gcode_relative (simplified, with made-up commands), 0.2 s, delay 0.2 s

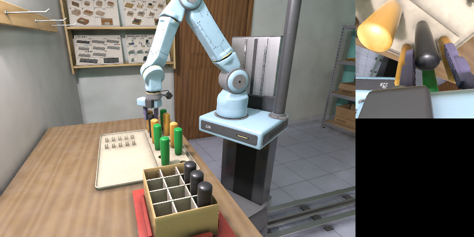R 416 -162 109, 0 0 -100, 26 -97 0, 41. Camera 996 536 427, -68 -66 -33, -69 72 -2

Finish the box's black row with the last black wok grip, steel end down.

G91 G1 X0.3 Y-0.1 Z-0.3 A0.0 B0.0 C0.0 S26.1
